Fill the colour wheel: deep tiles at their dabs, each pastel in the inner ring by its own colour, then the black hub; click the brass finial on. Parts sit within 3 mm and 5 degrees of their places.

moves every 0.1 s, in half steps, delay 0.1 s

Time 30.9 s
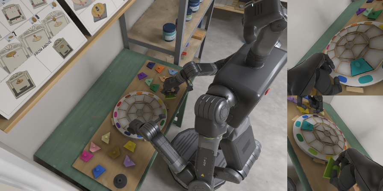C555 R522744420500600501400500499002t518534606i518557608m506543565r490541558l479539553e606731458 L478746362500600501569500428014t517474606i518433607m506456574r490460566l478461559e545722291

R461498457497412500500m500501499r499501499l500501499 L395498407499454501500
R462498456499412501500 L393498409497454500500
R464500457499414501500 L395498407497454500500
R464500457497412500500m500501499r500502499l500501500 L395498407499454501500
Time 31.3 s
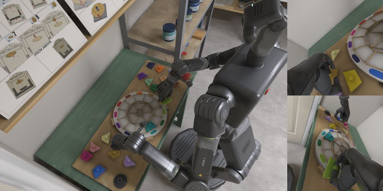C555 R514744410500600501423501437002t518534606i518557608m506544563r490542557l478541551e595723465 L455746341501600500590500456014t517474606i518433607m506456574r490460566l478461559e540721291

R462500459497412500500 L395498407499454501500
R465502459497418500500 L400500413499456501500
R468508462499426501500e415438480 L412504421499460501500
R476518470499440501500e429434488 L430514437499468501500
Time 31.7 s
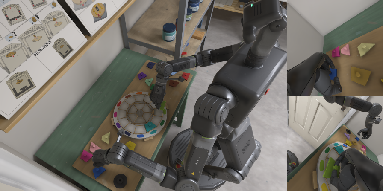C555 R507744401500600500470500405003t518534606i518557608m506545563r490543556l478542551e579714463 L434747323501600501599499485014t517474606i518433607m506456574r490460566l478461559e530720293

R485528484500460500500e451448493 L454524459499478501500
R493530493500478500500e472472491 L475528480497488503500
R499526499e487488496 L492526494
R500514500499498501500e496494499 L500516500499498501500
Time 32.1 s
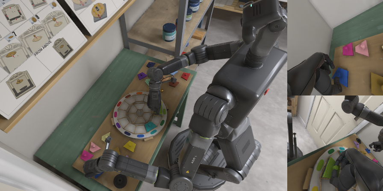C555 R504750397500600500495500400003t518534606i518557608m506545562r490543556l478542551e568704461 L425752315500600500600500499014t517474606i518433607m506456574r490460566l478461559e524720296

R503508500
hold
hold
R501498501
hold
